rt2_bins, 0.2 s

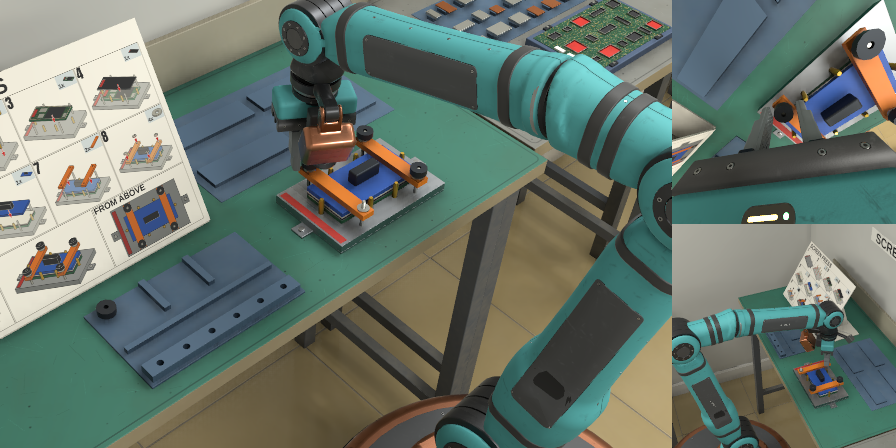R 451 74 62, 0 0 -100, -37 -93 0, 33. Camera -451 742 984, 57 -46 -68, -58 -81 6

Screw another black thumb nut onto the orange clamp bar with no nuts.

0 128 129 128 128 128 128 212
